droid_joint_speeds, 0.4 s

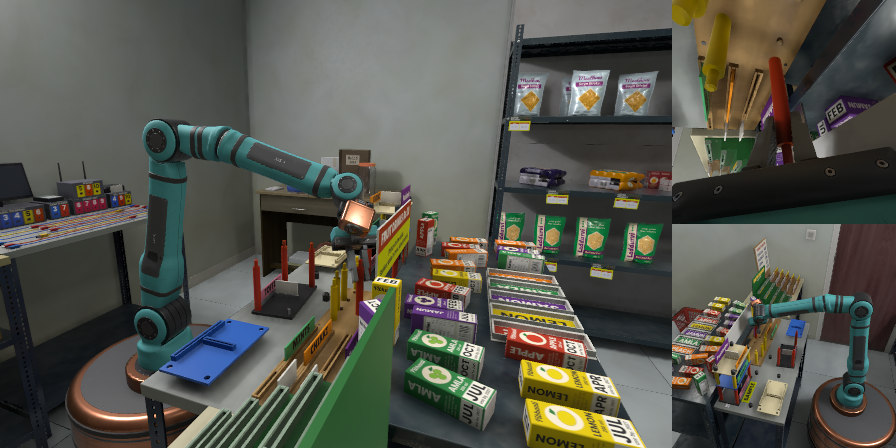R joints -38 5 103 -36 58 75, 681 344 135, 54 -22 -81, 37 93 0, 17. Base. Camera 1304 -169 458, -79 56 -24, 57 82 1

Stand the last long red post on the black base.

[0.18, -0.38, 0.39, 0.31, -0.43, -0.89, 1.00, 0.000, 0.000, 0.000]
